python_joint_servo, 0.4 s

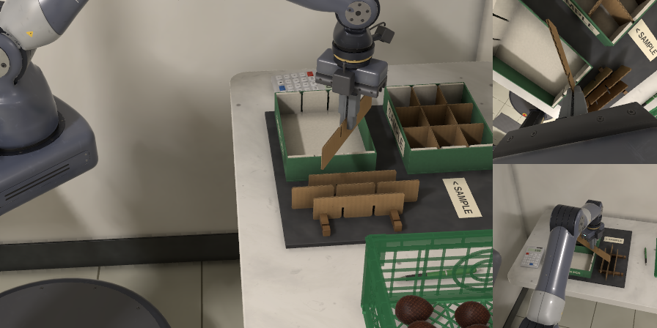R joints 45 57 56 0 68 -63, 472 -416 868, -1 1 -100, 31 -95 -1, 2. Torso joints 469. Camera -468 -1176 1659, 54 59 -59, 72 -69 -2
arm.servo_j([0.791, 0.988, 0.978, 0.000, 1.183, -1.103])
arm.gripper.move(0.002)
torso.move(0.469)

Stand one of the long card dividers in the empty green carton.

arm.servo_j([0.660, 0.980, 1.003, 0.001, 1.167, -1.469])
arm.gripper.move(0.000)
